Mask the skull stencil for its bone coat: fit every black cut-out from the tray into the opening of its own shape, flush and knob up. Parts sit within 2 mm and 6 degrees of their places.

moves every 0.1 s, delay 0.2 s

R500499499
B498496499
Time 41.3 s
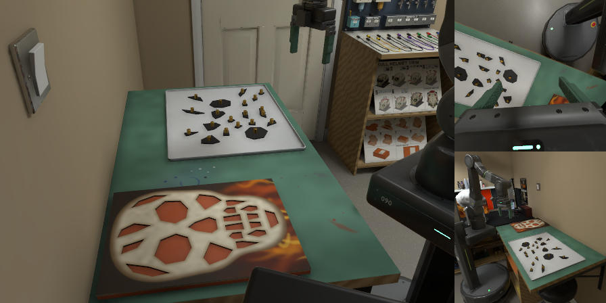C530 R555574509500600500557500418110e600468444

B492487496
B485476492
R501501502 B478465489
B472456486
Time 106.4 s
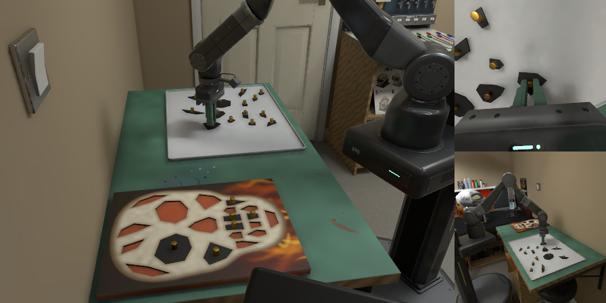C530 R486634532500600500461500408011e539505500

R501480476500487500500
R501482465500481500500
R501486452500474500500
R501490443500468500500
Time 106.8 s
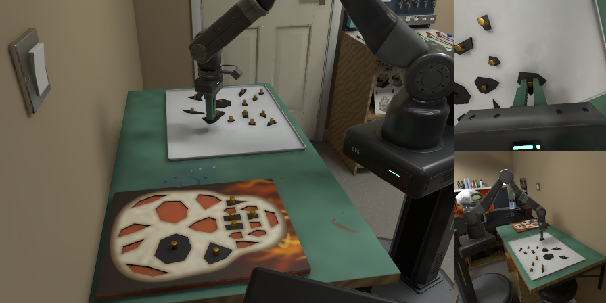C530 R487626522500600500479500402011e543499493

R501495438499465500500
R501498437499465500500
R501499437500465500500
R501499436500465500500
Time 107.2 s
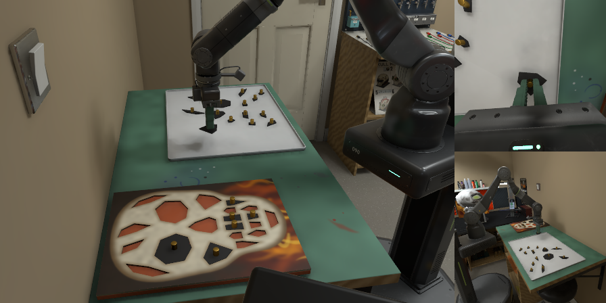C530 R487623496500600500530500405011e545495478

R501499436499465500500
R502500436499465500500
R501502437500465500500
R501504437500465500500
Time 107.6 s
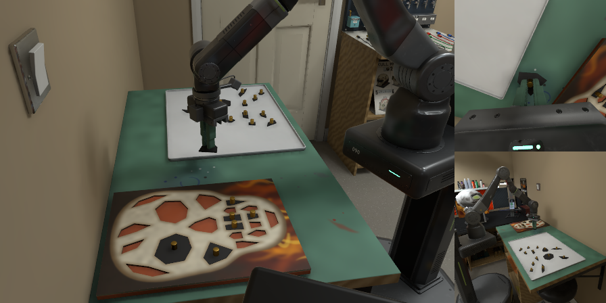C530 R487623468500600500575500433011e547494463

R501506440499466500500
R501508445499469500500
R501509455499475500500
R501507466499482500500
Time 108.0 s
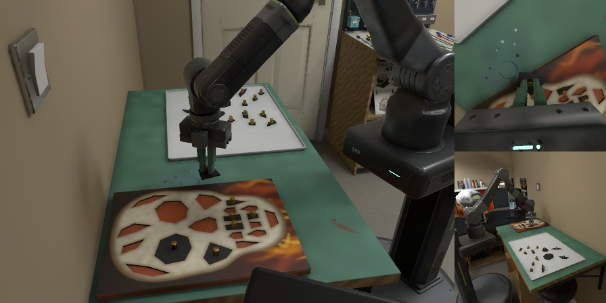C530 R487626442500600500598500479011e548498448

R501505480500489500500
R501503491500494500500
R501501497
hold
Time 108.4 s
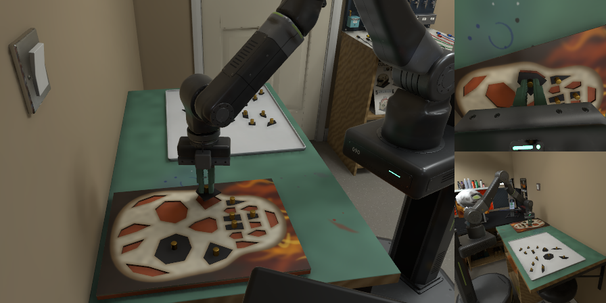C530 R488629432501600500600499498011e547500442

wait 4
R501499501
hold
R501500501
hold
hold
R501503500
